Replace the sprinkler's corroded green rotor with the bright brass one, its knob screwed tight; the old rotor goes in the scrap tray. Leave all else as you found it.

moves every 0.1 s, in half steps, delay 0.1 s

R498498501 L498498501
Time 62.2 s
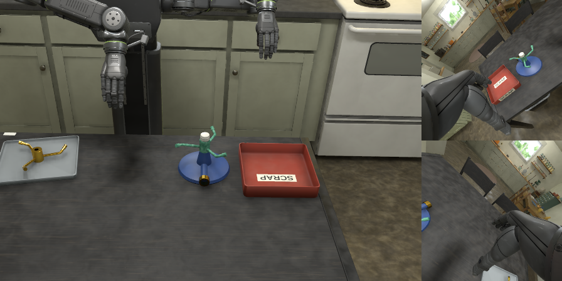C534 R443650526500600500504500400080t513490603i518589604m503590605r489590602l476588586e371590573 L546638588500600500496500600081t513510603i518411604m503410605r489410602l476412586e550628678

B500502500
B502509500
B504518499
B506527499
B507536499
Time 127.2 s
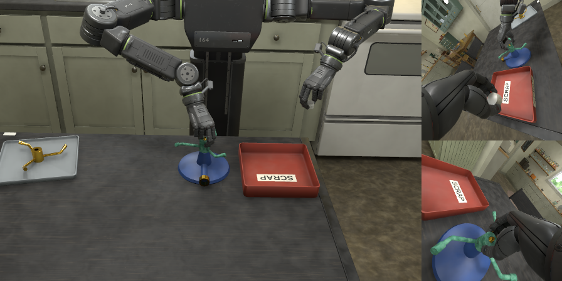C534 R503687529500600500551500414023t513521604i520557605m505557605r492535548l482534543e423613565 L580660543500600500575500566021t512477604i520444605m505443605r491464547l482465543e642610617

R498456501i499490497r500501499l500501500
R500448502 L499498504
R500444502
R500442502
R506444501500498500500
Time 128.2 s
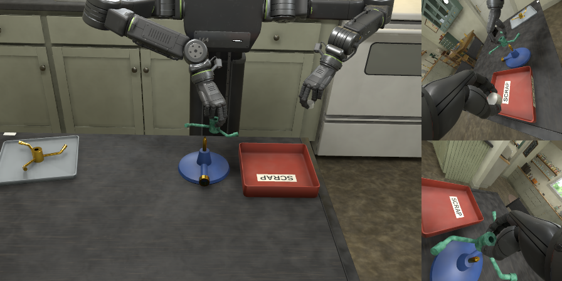C534 R515669527499600500557501418023t513521604i520557605m505557605r492535547l482535543e431602563 L580660543500600500575500566021t512477604i520444605m505443605r491464547l482465543e642610617

R626512491499478498500
R624526490499478498500
R617542491498478500500
R611560491499478498500
R602570493499480498500
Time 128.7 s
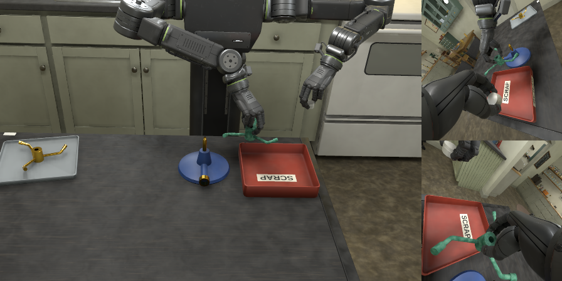C534 R541676525499600501570501429023t513521604i520557605m505557605r492535547l482535543e454607555 L580660543500600500575500566021t512477604i520444605m505443605r491464547l482465543e642610617

R592576493499480498500
R579572496498482500500
R563560496498486500500
R541542499499490498500
R520520501
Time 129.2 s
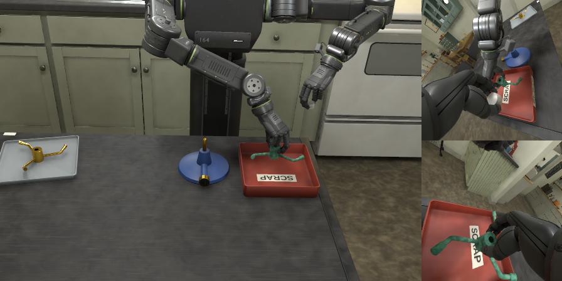C534 R558690524500600501578501437023t513521604i520557605m505557605r492535547l482535543e471618555 L580660543500600500575500566021t512477604i520444605m505443605r491464547l482465543e642610617

R506506501
hold
hold
hold
R498514501
R498532501 Li499504499m501506498
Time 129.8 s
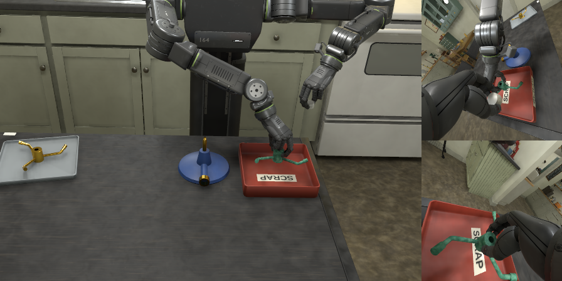C534 R559691523501600500579500438023t513521604i520557605m505557605r492535547l482535543e472620555 L580660543500600500575500566021t512477604i520444605m505443605r491464547l482465543e642610617

R498550501
R498556501e504556507
R498550501e504560507
R498540501e504554507
R498524501498500500500e501538506
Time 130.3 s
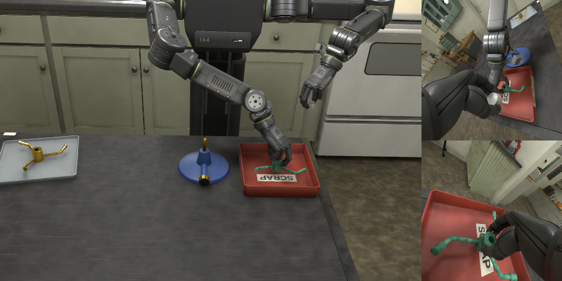C534 R559702523500600500579500438023t513521604i520557605m505557605r492535547l482535543e473630556 L580660543500600500575500566021t512477604i520444605m506443606r491464547l482465543e642610617

R497514503t500516496i499492498m500491497e501526504
Rt500505499i500497499m500497499e501516502
R498500501t500499500i500501500m500501500
Rt500499500i500502500m500501500
Rt500499500i500502500m500502500
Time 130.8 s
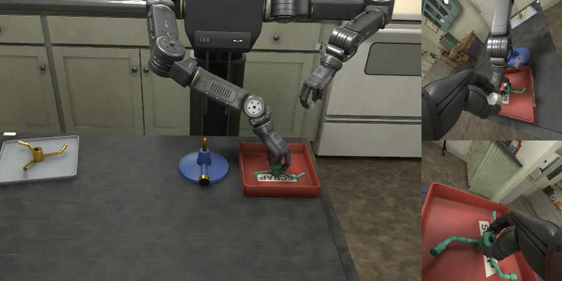C534 R559704523501600500579499438027t513519604i520558605m505559605r492535547l482535543e472633557 L580660543500600500575500566021t512477604i520444605m506443606r491464547l482465543e642610617

Rt500498500i500502500m500502500
Rt500497500i500503500m500504500
Rm500503500
Rr500499502l500500501
Rr500499505l501498503
Rl500498504
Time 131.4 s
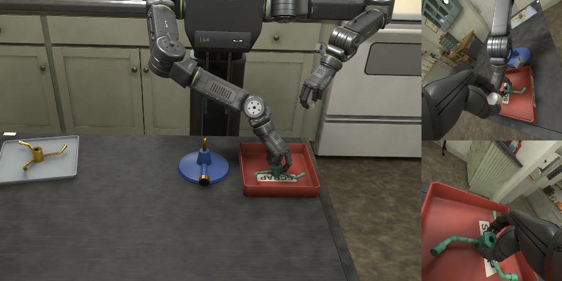C534 R559705523501600500579499438033t513516604i520562605m505563605r492534550l482534544e472633557 L580660543500600500575500566021t512477604i520444605m506443606r491464547l482465543e642610617

Rt500501500
Rr500500502
Rl500500501
Rr500500502l501500501
Rr500499502l501500503
Rr500500502l500500501
R498484501t500494500i499506500m500505500l500500501 L494498501
R498460501t500493500i499507500m500506500l500500501 L488500497500498500500
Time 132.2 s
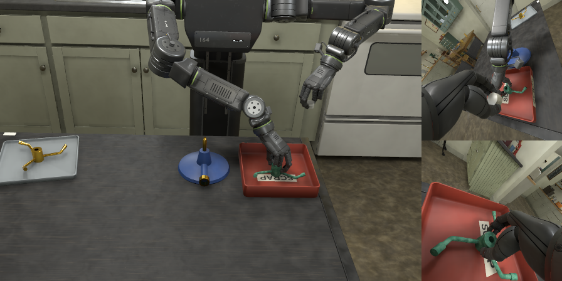C534 R559704523501600500579499438035t513516604i520563605m505564605r492534555l482533549e472633557 L580660543500600500575500566021t512477604i520444605m506443606r491464547l482465543e642610617

R487432503500502500500 L479502495500496500500t502490497i500503499m499506498
R470410505500506500500 L473504494
R443406507500512500500 L469506491500494500500
R412414508500520500500 L464506487498494500500
R391428509500526500500 L460508486498492500500
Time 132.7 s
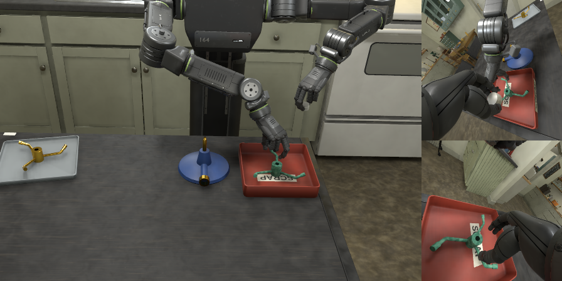C534 R551688524501600499575499434046t513510604i519568605m505569605r492534556l482533550e462622555 L575661541500600500573500569020t513477604i520444605m505443606r491464547l482465543e640608611

R378438510502528500500 L454508485498492500500
R374444509502528500500 L452510485500492500500e477476451
R371448508502528500500 L451510482500492500500
R368456510502530500500 L451510482500492500500t499491498
R366464509502530500500 L451510482500492500500
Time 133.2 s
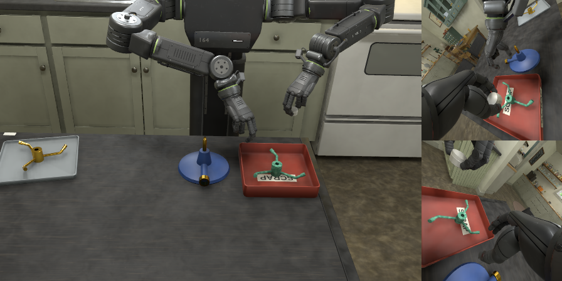C534 R525676525501600499559499420046t513510604i519568605m505569605r492534556l482533550e438614559 L565664536500600500569500573020t513477604i520444605m505443606r491464547l482465543e636603602

R364474511501530502500 L451510482498492500500
R364484511501530502500 L452510485498492500500
R362492510501530502500 L454508485498492500500
R362498510500530500500 L460508486500492500500
R362504510500528500500 L464506487500494500500
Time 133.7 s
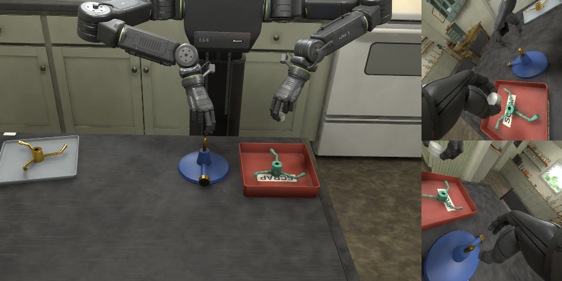C534 R496672526501600499540499409046t513510604i519568605m505569605r492534556l482533550e415613571 L556666532500600500564500577021t512477604i520444605m505443606r491464547l482465543e630601592

R362508510500526500500 L469506491500494502500
R364512511501528502500e422506584 L473504492
R364514509501534502500e433504583 L479504493498496501500e479496476
R366516509501536502500 L485502494498496500500
R366518509502534500500 L492500498
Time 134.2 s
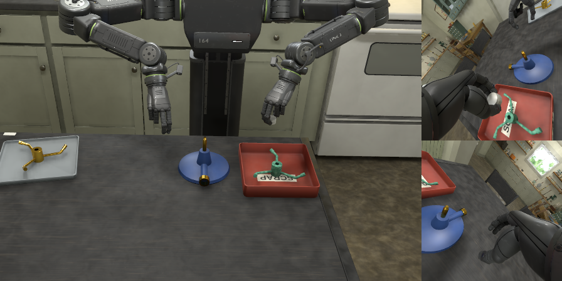C534 R464675528501600500516500401046t513510604i519568605m505569605r492534556l482533550e398614589 L550667530500600500561500579021t512477604i520444605m505443606r491464547l482465543e626600587

R366520511500532500500
R366520509500532502500
R366520509500532502500
R368520510500530502500
R368520510500530500500
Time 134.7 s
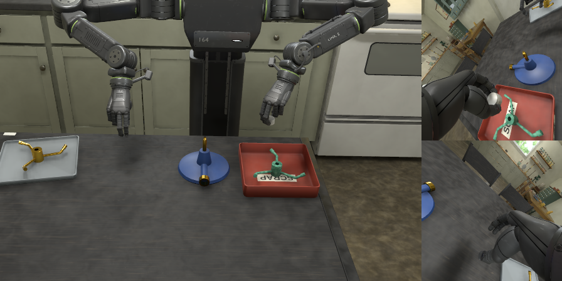C534 R435680529501600499493500400046t513510604i519568605m505569605r492534556l482533550e389617608 L550667530500600500561500579021t512477604i520444605m505443606r491464547l482465543e625600586

R366520509500530502500
R366520509501530502500
R368518510500530502500
R368518510500532500500
R368520510500532500500
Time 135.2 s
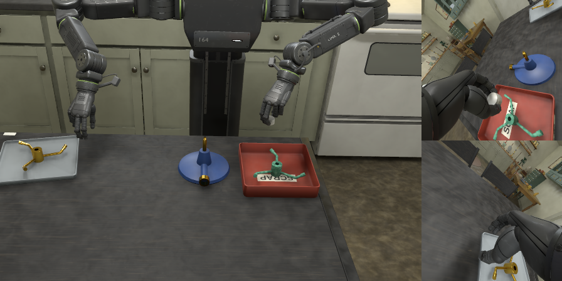C534 R410684530501600500474500404046t513510604i519568605m505569605r492534556l482533550e386619620 L550667530500600500561500579021t512477604i520444605m505443606r491464547l482465543e625600586

R368520510500532502500
R368520510500530502500
R374520509500528502500
R387526508500526502500
R410532507500522502500
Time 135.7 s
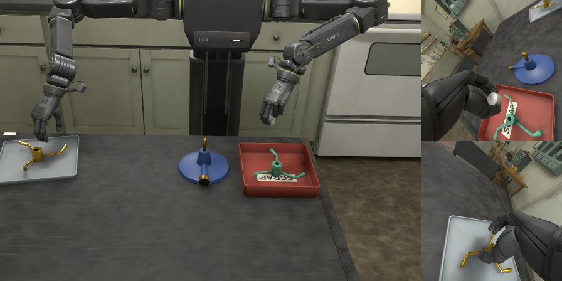C534 R382689532501600500453500412046t513510604i519568605m505569605r492534556l482533550e386619624 L550667530500600500561500579021t512477604i520444605m505443606r491464547l482465543e625600586

R433540507500516502500
R458536504500510502500
R479522503
hold
R500500502
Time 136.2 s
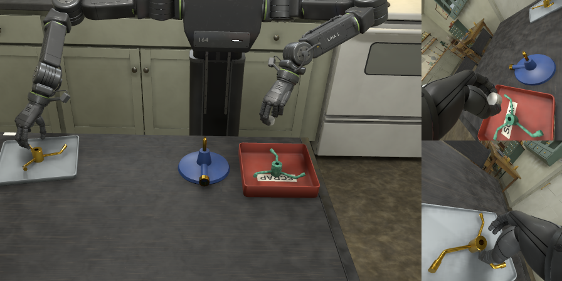C534 R372695532500600500447500415046t513510604i519568605m505569605r492534556l482533550e386620621 L550667530500600500561500579021t512477604i520444605m505443606r491464547l482465543e625600586

hold
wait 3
R506498501 L503500503
hold
hold
R502496500
